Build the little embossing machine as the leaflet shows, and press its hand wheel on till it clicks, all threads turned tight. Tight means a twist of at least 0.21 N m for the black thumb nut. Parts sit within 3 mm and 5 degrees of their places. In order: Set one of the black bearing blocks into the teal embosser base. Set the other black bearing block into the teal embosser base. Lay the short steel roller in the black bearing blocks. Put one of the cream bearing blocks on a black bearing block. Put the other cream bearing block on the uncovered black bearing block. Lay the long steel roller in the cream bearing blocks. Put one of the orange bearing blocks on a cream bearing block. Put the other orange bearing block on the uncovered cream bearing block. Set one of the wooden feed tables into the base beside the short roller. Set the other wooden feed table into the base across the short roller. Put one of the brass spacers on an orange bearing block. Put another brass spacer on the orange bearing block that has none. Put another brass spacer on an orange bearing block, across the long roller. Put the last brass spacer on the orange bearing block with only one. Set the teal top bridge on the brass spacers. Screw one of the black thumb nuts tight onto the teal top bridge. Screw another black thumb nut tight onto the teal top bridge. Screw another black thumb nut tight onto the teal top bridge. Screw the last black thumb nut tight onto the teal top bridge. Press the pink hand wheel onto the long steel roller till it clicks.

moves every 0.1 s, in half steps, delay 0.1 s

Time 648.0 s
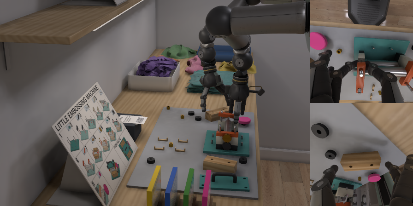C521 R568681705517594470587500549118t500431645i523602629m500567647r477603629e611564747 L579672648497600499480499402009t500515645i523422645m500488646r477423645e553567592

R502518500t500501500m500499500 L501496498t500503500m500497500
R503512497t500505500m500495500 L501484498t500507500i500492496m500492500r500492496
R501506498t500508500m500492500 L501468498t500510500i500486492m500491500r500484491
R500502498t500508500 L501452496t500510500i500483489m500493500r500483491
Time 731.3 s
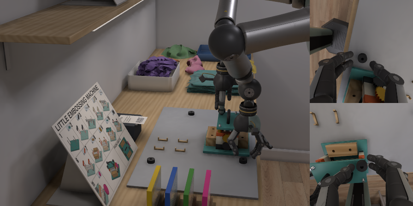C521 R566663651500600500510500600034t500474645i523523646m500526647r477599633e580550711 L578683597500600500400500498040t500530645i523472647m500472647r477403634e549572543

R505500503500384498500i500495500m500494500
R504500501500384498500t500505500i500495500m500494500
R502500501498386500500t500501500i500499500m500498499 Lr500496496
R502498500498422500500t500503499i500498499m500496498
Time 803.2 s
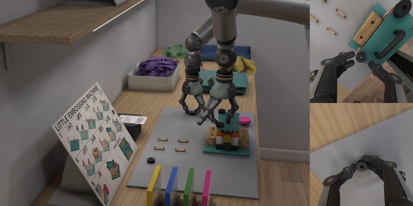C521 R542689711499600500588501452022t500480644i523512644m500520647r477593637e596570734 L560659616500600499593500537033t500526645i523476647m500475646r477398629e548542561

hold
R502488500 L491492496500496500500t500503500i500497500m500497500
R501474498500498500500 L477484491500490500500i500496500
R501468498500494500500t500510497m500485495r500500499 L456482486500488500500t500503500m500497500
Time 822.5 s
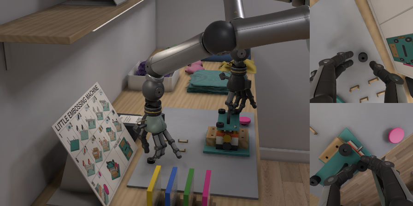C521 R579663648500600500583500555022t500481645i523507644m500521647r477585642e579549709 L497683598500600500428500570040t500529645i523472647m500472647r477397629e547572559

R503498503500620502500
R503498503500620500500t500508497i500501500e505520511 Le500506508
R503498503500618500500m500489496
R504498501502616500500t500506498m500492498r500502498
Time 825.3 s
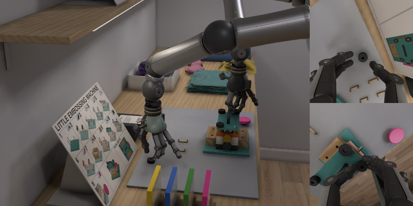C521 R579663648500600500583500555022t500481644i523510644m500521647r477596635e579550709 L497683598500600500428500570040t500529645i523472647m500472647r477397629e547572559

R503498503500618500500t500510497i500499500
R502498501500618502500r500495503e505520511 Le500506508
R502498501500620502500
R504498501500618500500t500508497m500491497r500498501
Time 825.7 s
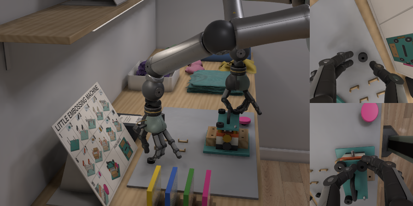C521 R579663648500600500595500469022t500481644i523509644m500521647r477589640e581555712 L497683598500600500428500570040t500529645i523472647m500472647r477397629e547572559

R504498501500616500500t500502499m500497499r500502499e505518511
R504498501502602500500t500499500i500501500m500501500
R504498499500520500500
R502498500500432500500t500499500i500502500
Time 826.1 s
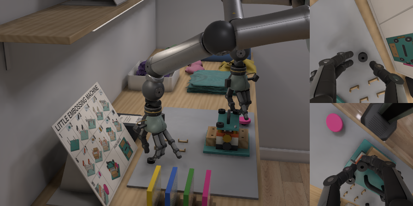C521 R579663649500600500541500409024t500480645i523509644m500522647r477588640e582559714 L497683598500600500428500570040t500529645i523472647m500472647r477397629e547572559

R502498500500390500500i500502500m500501500e495478489 Le500504510
R501498498500382500500t500497500i500504501m500503500
R501498498500384500500t500496499i500504500m500504499
R501498498500380500500m500502500e494478485
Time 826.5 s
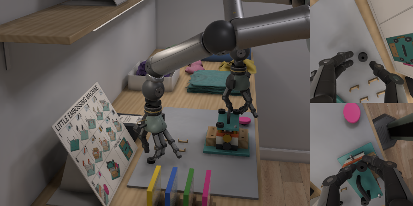C521 R579663649500600500589500454027t500479645i523511644m500523647r477589640e581555713 L497683598500600500428500570040t500529645i523472647m500472647r477397629e547572559

R503498497500380500500t500498500i500506501r500504497
R503498497498382500500i500508502m500499500r500508494e497476486
R504500499500382498500t500499501i500508502r500511492
R504498501500384498500t500500501i500502502m500498500r500511491
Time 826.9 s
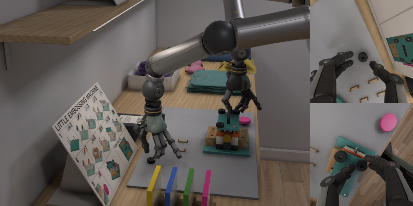C521 R579663648500600500591500541032t500475644i523517645m500525647r477592638e580550710 L497683598500600500428500570040t500529645i523472647m500472647r477397629e547572559

R503498497498384500500t500503501i500498501m500495500e497476488
R504500499500380500500t500499501m500495500
R502500500500382500500t500499500i500496500m500495500
R504500499500392498500t500501500i500501500m500499500
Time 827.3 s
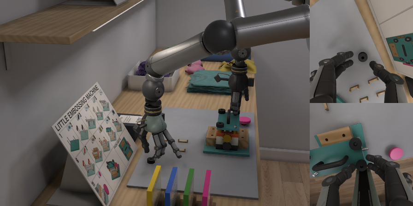C521 R580663648500600500525500597027t500477645i523519646m500522647r477602630e579545706 L497683598500600500428500570040t500529645i523472647m500472647r477397629e547572559

R504498501500432500500t500505499i500498500m500497499r500499501
Rt500510497i500496498m500493497r500494505
Rt500513495i500492497m500490496
Rt500511496r500494505
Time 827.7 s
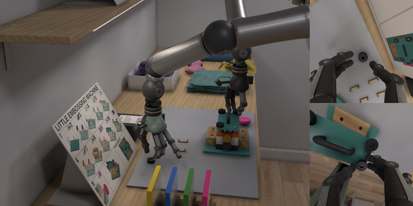C521 R580663648500600501473499596025t500478645i523518646m500522647r477602629e579543705 L497683598500600500428500570040t500529645i523472647m500472647r477397629e547572559

R500498500500508500500i500495499m500490497r500494505
R500498500500550500500m500489497r500494505e501506506
R498498500500594500500r500493505
R498498500500614502500
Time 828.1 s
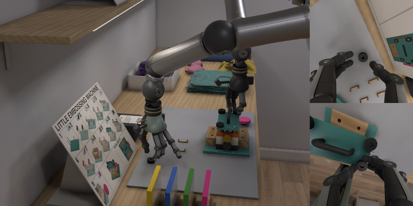C521 R580663648500600500488500599022t500481644i523510644m500521646r477594636e579544705 L497683598500600500428500570040t500529645i523472647m500472647r477397629e547572559

R498498500500620502500m500488497e503524514
R499498502500620502500r500496502
R499498502500620500500
R499498504500620500500t500510497i500499500r500496502
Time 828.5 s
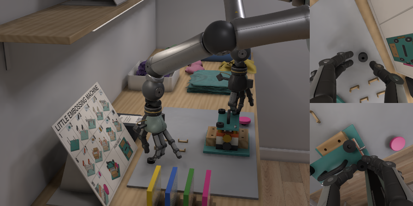C521 R579663648500600500568500573022t500481644i523510644m500521647r477588640e579549708 L497683598500600500428500570040t500529645i523472647m500472647r477397629e547572559

R499498504500620502500r500495503e505522511
R501498504502618501500
R503498505502620500500m500486496r500496502
R503498505500618500500e506522515
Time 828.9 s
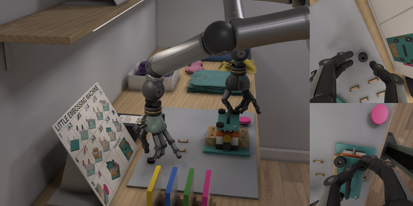C521 R579663648500600500600500492022t500482644i523509644m500522647r477583643e580554711 L497683598500600500428500570040t500529645i523472647m500472647r477397629e547572559

R505498505500616502500t500508498m500490497r500499500
R505498503500618502500t500503499m500496499r500501499
R507498503500602500500t500499500m500501500r500502499e505514511
R504498501500518500500i500501500
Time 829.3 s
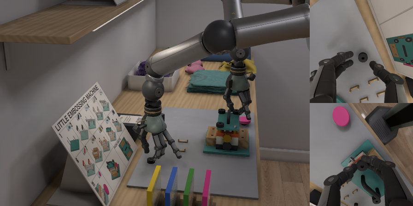C521 R579663649500600500556500417023t500481645i523509644m500522647r477581644e582559714 L497683598500600500428500570040t500529645i523472647m500472647r477397629e548572559

R504498499500430500500t500499500i500502500m500501500r500501500
R503498497500390500500m500501500
R503498497500380500500t500497499i500504500m500503499e492478485
R501498498500382500500t500494499i500509501m500504499r500506496
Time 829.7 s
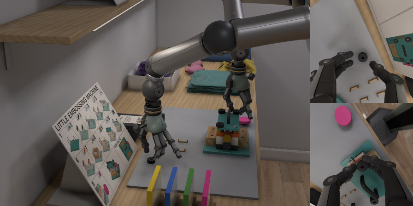C521 R579663649500600500569500428026t500480645i523510644m500524647r477583643e581557714 L497683598499600500428500570040t500529645i523472647m500472647r477397629e547572559

R501498498500382500500t500494500i500511502m500502500r500512492
R504500499500380500500t500496500i500510502m500499500r500516489e497478486
R501498498500380500500i500507502r500513491
R504498499500382498500r500509493
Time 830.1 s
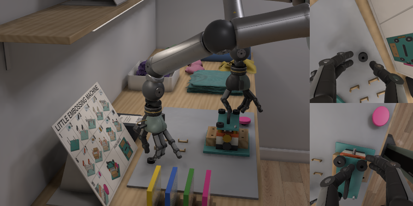C521 R579663648500600500598500519034t500474644i523520645m500526647r477592637e580552711 L497683598500600500428500570040t500529645i523472647m500472647r477397629e547572559

R504496499500380498500t500501501i500500501m500498500r500506495e496474491
R505500497498382500500t500502501i500496500m500495500r500503497
R503500497500382500500t500503501i500495500m500495500
R504500499500382500500t500505500i500495500m500495500e498476482
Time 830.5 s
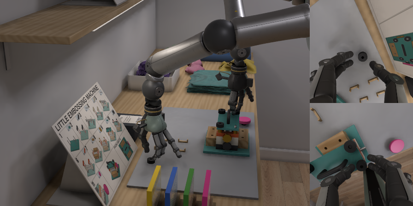C521 R579662648500600500556500583031t500475644i523523647m500524647r477602630e579547708 L497682599500600500428500570040t500529645i523472647m500472647r477397629e548571560

R502500501500398500500t500505500i500496500m500499500
R502498500500482500500t500501500i500499500m500498500
R502498500500570500500t500504498i500497498m500495498r500498502
R500500500500610500500t500508497i500494498m500490497r500495504
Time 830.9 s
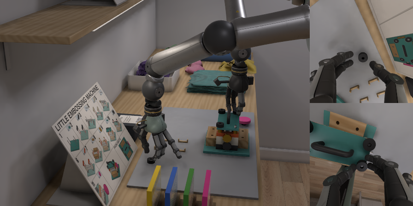C521 R580663648500600501484499599025t500479645i523517647m500522647r477602629e579543705 L497683598500600500428500570040t500529645i523472647m500472647r477397629e547572559

R500500500500620500500t500510496i500493497m500489496r500494505e503524514
R500498500500618502500r500494505
R502498500500618502500t500510497i500496499m500488497r500494505
R502498501500618500500r500493505
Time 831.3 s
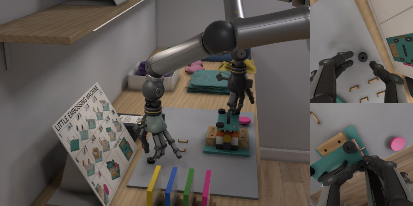C521 R579663648500600500569500572023t500481644i523511644m500521647r477597634e579549708 L497683598500600500428500570040t500529645i523472647m500472647r477397629e547572559

R500498502500620500500r500493504e505522511
R502498501500620502500i500499500m500487496r500493504
R502498501500618502500i500499500m500486496r500493504
R502498501500618500500t500510497r500493504e505522511
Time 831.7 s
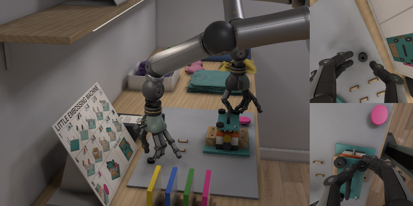C521 R579663648500600500600500492022t500482644i523509644m500522647r477589639e580554712 L497683598500600500428500570040t500529645i523472647m500472647r477397629e547572559

R502498501500618500500t500508498m500490497r500496502
R504498501500620502500t500503499m500496499r500501499
R504498501500602502500t500499500i500501500m500501500r500505497e504514507
R502498500500518500500
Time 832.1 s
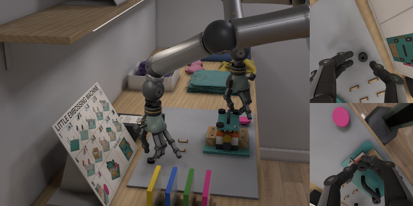C521 R579663649500600500556500417023t500481645i523508644m500522647r477583642e582559715 L497683598500600500428500570040t500529645i523472647m500472647r477397629e547572559

R501498498500430500500t500499500i500502500m500501500
R501498498500390500500i500502500m500501500
R501498498500384500500t500497499i500504500m500503499e492480485
R501498498500382500500t500494499i500509501m500504499r500505497
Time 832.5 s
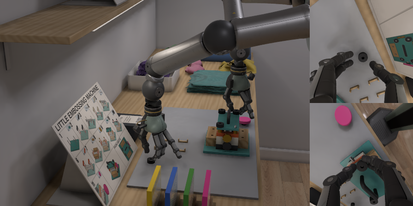C521 R579663649500600500577500436027t500479645i523510644m500524647r477588640e581557714 L497683598500600500428500570040t500529645i523472647m500472647r477397629e547572559

R501498498500382500500i500511502m500502499r500509495
R504500499500382500500t500497500i500510502m500499500r500511492e495474489
R504498499500382500500i500507502r500509493
R504498499500382500500t500500501
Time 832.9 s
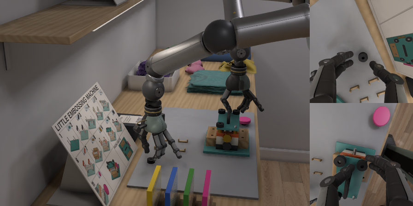C521 R579663648500600500598500520034t500474644i523520645m500526646r477597634e580552711 L497683598500600500428500570040t500529645i523472647m500472647r477397629e548572560

R504498499500382498500i500500501r500505495
R505498497500384498500t500502501i500496500m500496500e496476484
R503500497500380500500t500504501m500495500
R504500499500382500500i500495500m500495500
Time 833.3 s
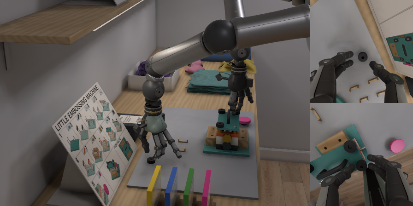C521 R579663648500600500546500589030t500476645i523522647m500524647r477598633e579547708 L497683598500600500428500570040t500529645i523472647m500472647r477397629e547572559

R504500501500390500500t500505500i500496500m500499500e498478484
R504500501500430500500t500502499i500499500m500497499r500504496
R502498501500476500500t500506497i500497498m500493497r500502499
Rt500510495i500494497m500490496r500498502
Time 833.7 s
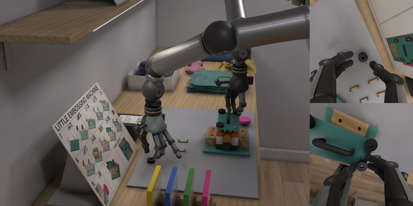C521 R580663648500600500475499597025t500480645i523517646m500522647r477598633e579543704 L497683598500600500428500570040t500529645i523472647m500472647r477397629e547572559

Rt500510496m500490497r500495504
R502498500500508500500t500511496i500495499m500490497r500493505
R502498500500550500500r500494505
R502496500500594500500t500510497m500489497r500495503
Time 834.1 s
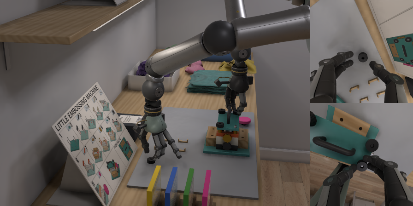C521 R580663648500600500475499597022t500481644i523512644m500521646r477594636e579543704 L497683598500600500428500570040t500529645i523472647m500472647r477397629e547572559

R500496500500616500500r500495503
R500498502500618502500i500499500m500488497r500495503e503524514
R500498502500620502500r500494503
R502498501500616502500
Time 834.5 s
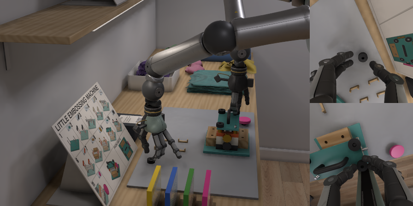C521 R579663648500600500552500586022t500481644i523510644m500521647r477588640e579548708 L497683598500600500428500570040t500529645i523472647m500472647r477397629e547572559

R502498501500616500500t500511496i500499500m500487496r500495502e504518516
R500498502500618500500r500495502
R502498501500618502500r500495502
R503498503500618502500
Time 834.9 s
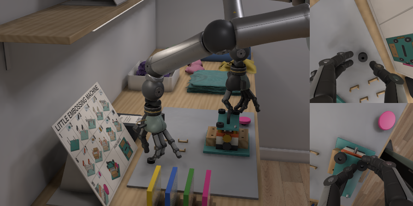C521 R579663648501600500599500514022t500481644i523509644m500521647r477581643e580552711 L497683598500600500428500570040t500529645i523472647m500472647r477397629e548571560

R502498501500618500500e505522513
R504496501500620500500t500508497m500490497
R504496501500620500500t500503499m500497499r500501500
R504496501500604500500t500499500m500501500e504512509
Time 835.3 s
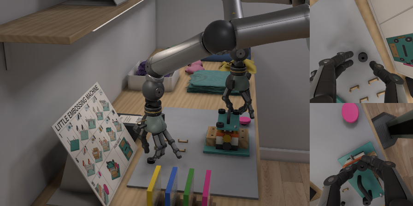C521 R579663649500600500573500432022t500481645i523509644m500521647r477578645e581558714 L497683598500600500428500570040t500529645i523472647m500472647r477397629e547572559

R503496497500520502500i500501500
R502496491500430500500t500499500i500502500m500501500
R502498489500388500500t500499500
R502500491500382500500t500498499i500504500m500503500e491480480
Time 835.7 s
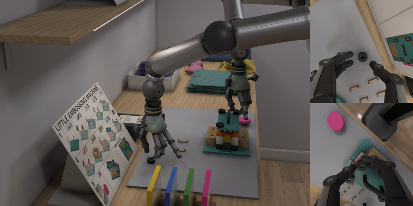C521 R579663648500600500561500420026t500478645i523510644m500523647r477579644e581558714 L497683598499600500428500570040t500529645i523472647m500472647r477397629e547572559

R504498493500380500500t500496499i500509501m500504499r500507496e492474481
R505498495500380500500t500496499i500511502m500502500r500514492
R507500496500380500500t500497500i500509502m500500499r500514492
R508498500500382500500i500506502m500499500r500513491e497478486
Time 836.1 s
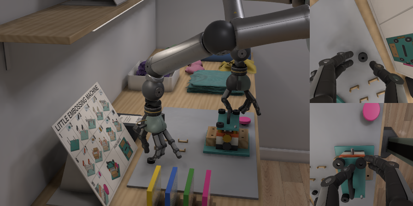C521 R579663647500600500600500497033t500475644i523517645m500526647r477585641e580554710 L497683598500600500428500570040t500529645i523472647m500472647r477397629e547572559

R509498502500382498500i500504501r500511492e497476488
R508498500498382499500t500499501i500500501m500499500r500509493e498474492
R505500503500380500500t500503501i500496500m500496500
R505500505500382500500m500495500
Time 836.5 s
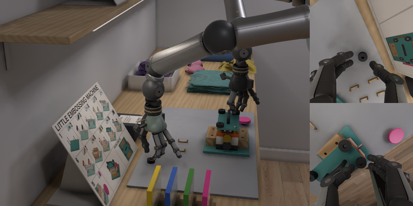C521 R581663647500600500564500576032t500475644i523523646m500525646r477601631e579548707 L497683598500600500428500570040t500529645i523472647m500472647r477397629e547572559

R506500507500380498500t500505500i500495500
R506500509500390500500t500505500i500496500m500495500e501478496
R503500505498434500500t500502500i500499500m500499500e501484498
R502498501500476500500t500504498i500498499m500497499r500498502
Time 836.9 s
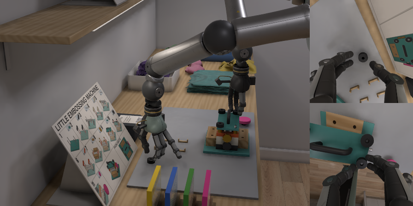C521 R581663648500600500483500599023t500479645i523518647m500520647r477603629e579544705 L497683598500600500428500570040t500529645i523472647m500472647r477397629e548572559

R502498500500496500500t500508497i500495498m500494498r500494505
Rt500504498i500498499m500497499r500492506
Rt500502499r500493506
Rt500504498i500497499m500495498r500494505
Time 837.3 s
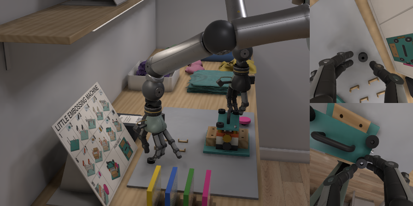C521 R582663649500600500473500596020t500482644i523516646m500519646r477597634e579543705 L497683598500600500428500570040t500529645i523472647m500472647r477397629e547572559

Rt500511496i500491497m500490497r500493505
Rt500517493i500487495m500485495r500496503
Rt500517492m500485494r500498502
R500498500500506500500t500519492i500485495m500483494r500497502
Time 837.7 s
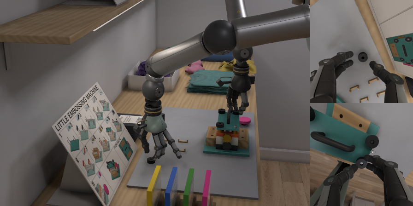C521 R582663649500600500473500596018t500482644i523515645m500519646r477591639e579543705 L497683598500600500428500570040t500529645i523472647m500472647r477397629e547572559

R499498496500536500500t500520491i500485494r500498501
R499498494500570502500t500521490i500484493m500482493
R499498494500584502500t500523489i500482492m500479492
R497498495500584500500t500525488i500481492m500478491
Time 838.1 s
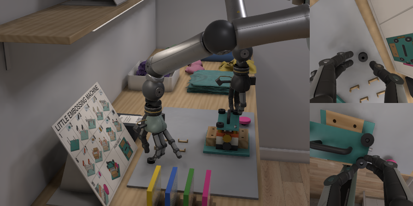C521 R582663648500600500499500600017t500483643i523514645m500518646r477585642e579545706 L497683598500600500428500570040t500529645i523472647m500472647r477397629e547572559

R497498495500582500500m500479491
R495498497500580502500t500524488e501512504
R495498497500572502500i500481491
R496498499500568502500
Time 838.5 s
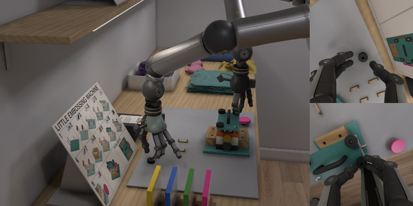C521 R581663647500600500556500583016t500484643i523514645m500518646r477584643e579549707 L497683598500600500428500570040t500529645i523472647m500472647r477397629e548572559

R496498501500564500500
R496498501500560500500
R496498501500558502500
R497498503500554502500
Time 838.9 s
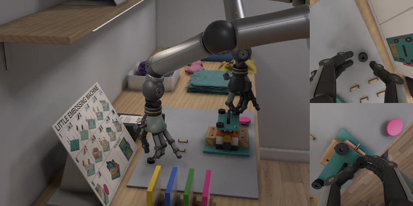C521 R580663646501600500588500547016t500484643i523514645m500518646r477584643e579552708 L497683598500600500428500570040t500529645i523472647m500472647r477397629e547572559

R497498503500550500500
R497498503500550500500e502504501
R497498505502550501500 Le498502511
R497496505502550501500
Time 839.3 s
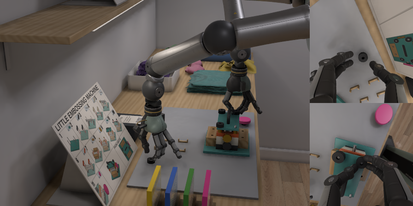C521 R579663646501600500599500511016t500484643i523514645m500518646r477584643e579553709 L497683598500600500428500570040t500529645i523472647m500472647r477397629e547572559

R497498505500548500500
R499498504500550500500
R499498506500550502500
R499498506500546502500
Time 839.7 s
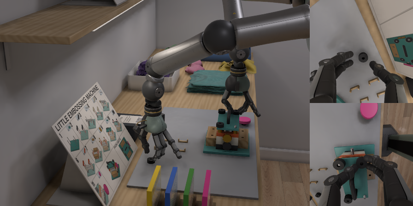C521 R578663646501600500597499475016t500484643i523514645m500518646r477584643e580555710 L497683598500600500428500570040t500529645i523472647m500472647r477397629e547571559

R501498504500536500500m500477490
R500496502500524500500
R502496501500518500500
R502498501500518502500
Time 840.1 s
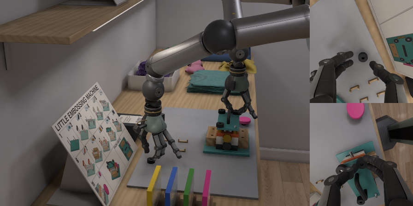C521 R578663647501600500587499451017t500484643i523513645m500519646r477584643e580557712 L497683598500600500428500570040t500529645i523472647m500472647r477397629e547571559

R502498501500518502500i500484493m500476490
R502496501500516500500
R500498502500516500500
R502498501500518500500
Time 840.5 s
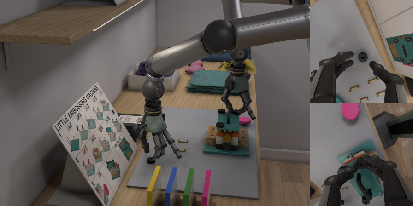C521 R578663647500600500581500441017t500484643i523512645m500519646r477584643e580557712 L497683598500600500428500570040t500529645i523472647m500472647r477397629e547571559

R502496501500518500500
R502498500500498500500
hold
hold
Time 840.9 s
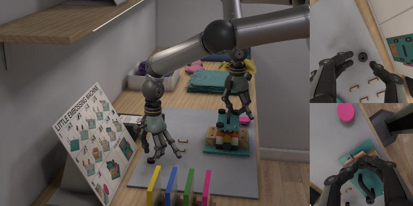C521 R578663647501600500577499436017t500484643i523512645m500519646r477584643e581558713 L497683598500600500428500570040t500529645i523472647m500472647r477397629e547571559

hold
hold
R502498501500514500500
R502498501500526502500
